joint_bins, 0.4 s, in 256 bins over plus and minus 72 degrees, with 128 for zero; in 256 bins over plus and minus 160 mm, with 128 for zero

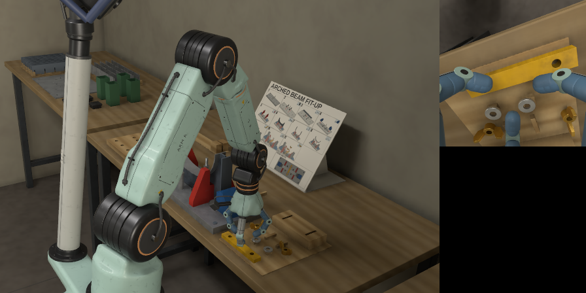R joints -16 21 125 -5 28 -19, 361 110 902, 0 -1 -100, 76 65 0, 48, tips 0 -32 133, 28 16 132, -27 16 132. Torso joints 282. Base. Camera -413 -840 1706, 53 75 -40, 82 -57 4

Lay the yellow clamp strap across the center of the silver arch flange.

123 130 124 128 131 186 86 128 128 128 128 128 128 128 128 128 128 128 128 128
